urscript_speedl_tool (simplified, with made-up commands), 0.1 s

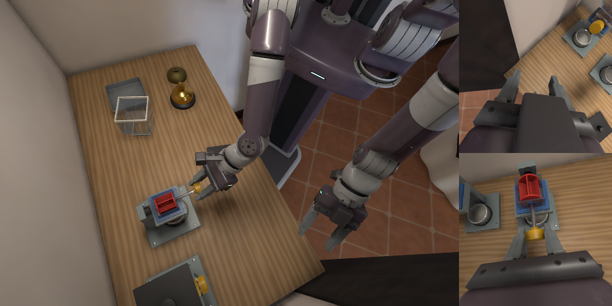R -47 620 193, -60 75 -29, -44 -1 90, 36. L 246 558 64, -31 77 -56, -88 0 48, 60. Base. Camera 757, 6 89 45, 100 -7 0

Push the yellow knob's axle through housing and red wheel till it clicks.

right: speedl(in_tool([0.050, 0.000, 0.034, 0.00, 0.00, 0.00]), a=5)
right: rq_move(255)
left: speedl(in_tool([0.000, 0.000, 0.000, 0.00, 0.00, 0.00]), a=5)
left: rq_move(91)
set_base([0.000, 0.000, 0.00])
